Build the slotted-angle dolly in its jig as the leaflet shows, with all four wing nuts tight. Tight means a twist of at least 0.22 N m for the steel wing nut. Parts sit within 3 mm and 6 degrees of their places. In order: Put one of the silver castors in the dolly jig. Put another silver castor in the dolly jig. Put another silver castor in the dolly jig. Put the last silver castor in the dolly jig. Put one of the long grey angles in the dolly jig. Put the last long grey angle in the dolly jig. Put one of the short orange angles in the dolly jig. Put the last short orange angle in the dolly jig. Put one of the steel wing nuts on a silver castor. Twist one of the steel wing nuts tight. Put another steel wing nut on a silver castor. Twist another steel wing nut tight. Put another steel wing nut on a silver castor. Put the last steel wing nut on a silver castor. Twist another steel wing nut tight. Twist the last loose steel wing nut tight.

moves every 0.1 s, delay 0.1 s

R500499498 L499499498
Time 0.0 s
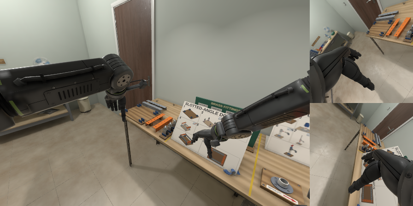C524 R551599348500600500454500589081t513490603i518589604m503590605r489590602l476588586e580499282 L465555350500600500546500411081t513510603i518411604m503410605r489410602l476412586e430520268 E473524

R499497499e499498502 L500497498
R499490499e499492502 L500490498e501492501
R499481499e499483502 L500481498e501483501
R500472498e494473501 L499472498e502476501
R500466498e494469498 L499467498e503473500
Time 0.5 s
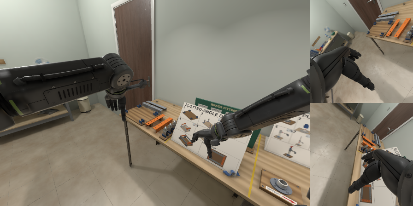C524 R550598348500600500454500589081t513490603i518589604m503590605r489590602l476588586e580500282 L465555350500600500546500411081t513510603i518411604m503410605r489410602l476412586e430521268 E473524

R500468498e495470500 L499469498e502474501
R500471499e498472501 L500471498e502474501
R500473499e499474503 L500473499e501474501
R500475499e499474504 L500475499e501474501
R499480498e508481504 L499480498e499477501
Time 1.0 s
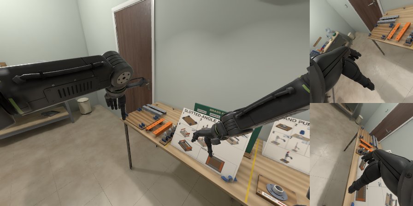C524 R551597348500600500454500589081t513490603i518589604m503590605r489590602l476588586e578499281 L465554350500600500546500411081t513510603i518411604m503410605r489410602l476412586e430521268 E473524

R499488498e508490504
Re506497503 L499495498
hold
hold
hold
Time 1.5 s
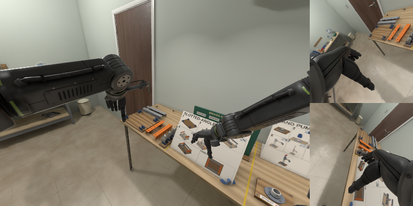C524 R550599348500600500454500589081t513490603i518589604m503590605r489590602l476588586e580499282 L465555350500600500546500411081t513510603i518411604m503410605r489410602l476412586e429520268 E473524

hold
hold
B501501499
B503503497
B507506494
B511508491
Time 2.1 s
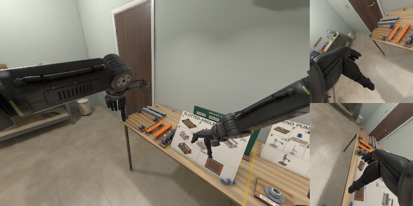C524 R550599348500600500454500589081t513490603i518589604m503590605r489590602l476588586e580499282 L465555350500600500546500411081t513510603i518411604m503410605r489410602l476412586e429520268 E473524

B515511488
B518514485
B522517482
B525520480
B528523477
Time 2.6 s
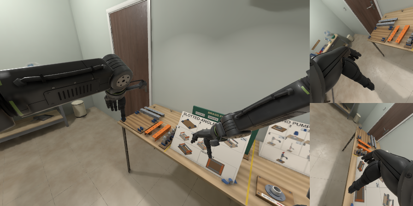C524 R550599348500600500454500589081t513490603i518589604m503590605r489590602l476588586e580499282 L464555350500600500546500411081t513510603i518411604m503410605r489410602l476412586e429520268 E473524

B532525474
B535527471
B538529469
B541531466
B544533464
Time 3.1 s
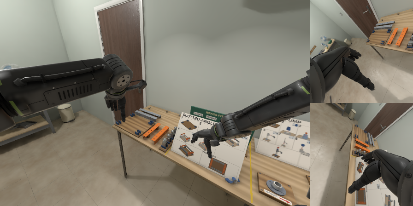C524 R550599348500600500454500589081t513490603i518589604m503590605r489590602l476588586e580499283 L464555351500600500546500411081t513510603i518411604m503410605r489410602l476412586e429520269 E473524

B547535462
B549537460
B551539458
B553540457
B556541455
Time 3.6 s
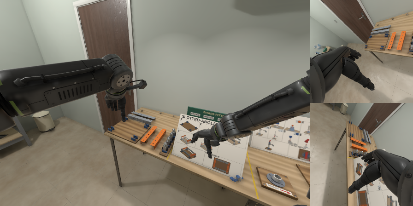C524 R550599348500600500454500589081t513490603i518589604m503590605r489590602l476588586e580499282 L464555351500600500546500411081t513510603i518411604m503410605r489410602l476412586e429520269 E473524

B558542454
B559544452
B560545451
B561545450
B562545450
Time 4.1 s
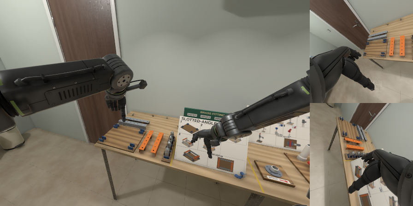C524 R550599348500600500454500589081t513490603i518589604m503590605r489590602l476588586e580499282 L465555351500600500546500411081t513510603i518411604m503410605r489410602l476412586e430520268 E473524

B562546450
B563547449
B563547449
B563546449
B562546450
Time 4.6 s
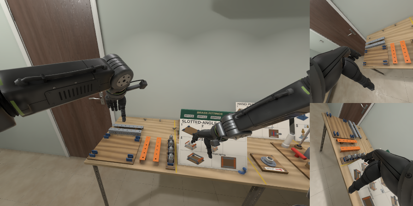C524 R551599348500600500454500589081t513490603i518589604m503590605r489590602l476588586e580499282 L465555351500600500546500411081t513510603i518411604m503410605r489410602l476412586e430520269 E473524

B562546450
B562545450
B561545451
B559544452
B557543453
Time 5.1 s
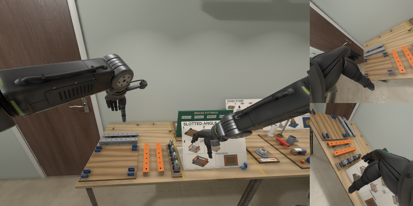C524 R551599348500600500454500589081t513490603i518589604m503590605r489590602l476588586e580499282 L465555350500600500546500411081t513510603i518411604m503410605r489410602l476412586e430520269 E473524

B556541455
B554540456
B552539458
B550538459
B547536461
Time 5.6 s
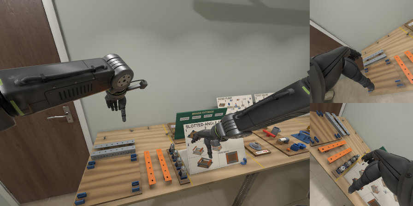C524 R551599348500600500454500589081t513490603i518589604m503590605r489590602l476588586e581499282 L465555350500600500546500411081t513510603i518411604m503410605r489410602l476412586e430520268 E473524

B545534463
B542532466
B539530468
B536527471
B533525473
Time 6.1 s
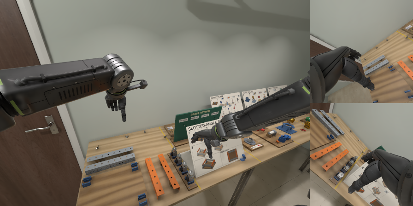C524 R551599348500600500454500589081t513490603i518589604m503590605r489590602l476588586e581499282 L465555350500600500546500411081t513510603i518411604m503410605r489410602l476412586e430520268 E473524

B529523476
B526521478
B523518481
B519515484
B515512488
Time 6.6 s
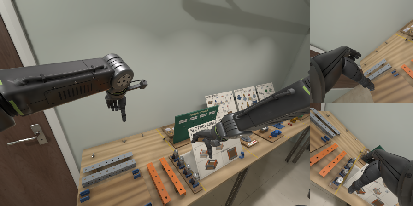C524 R551599348500600500454500589081t513490603i518589604m503590605r489590602l476588586e581499282 L465555350500600500546500411081t513510603i518411604m503410605r489410602l476412586e430520268 E473524

B512509490
B509506493
B505504496
hold
hold
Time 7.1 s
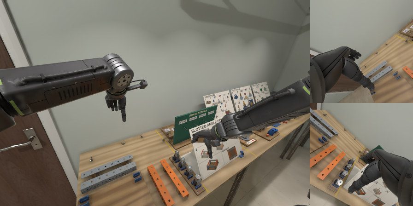C524 R551599348500600500454500589081t513490603i518589604m503590605r489590602l476588586e581499282 L465555350500600500546500411081t513510603i518411604m503410605r489410602l476412586e430520268 E473524

hold
hold
hold
E501501
E510517
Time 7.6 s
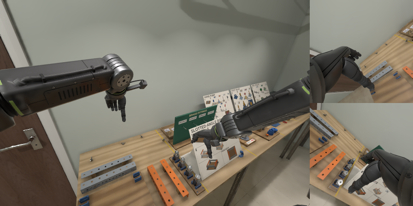C524 R550599348500600500454500589081t513490603i518589604m503590605r489590602l476588586e580499282 L465555350500600500546500411081t513510603i518411604m503410605r489410602l476412586e429520268 E473524

E528546
E548578
E561599
E561600
E548579
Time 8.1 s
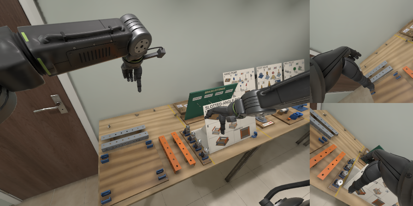C539 R569593340500600500469500595081t513490603i518589604m503590605r489590602l476588586e588493271 L485549356500600500531500405081t513510603i518411604m503410605r489410602l476412586e437514281 E482539

hold
hold
hold
hold
hold
